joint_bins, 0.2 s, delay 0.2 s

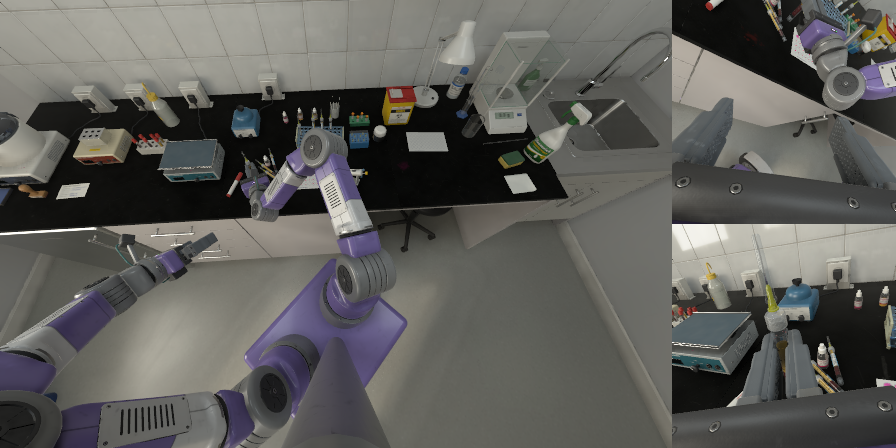R joints 27 60 29 114 13 -87 135, 610 -238 208, 90 -41 -15, -42 -91 0, 11. L joints -10 20 -15 122 62 42 92, 440 52 295, 26 -75 -61, -61 -61 50, 94. Torso joints 333. Camera 9 -45 899, 27 -31 -91, -75 -66 0

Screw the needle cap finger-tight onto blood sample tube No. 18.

112 140 134 126 135 114 123 0 102 135 113 99 80 133 188 198 128
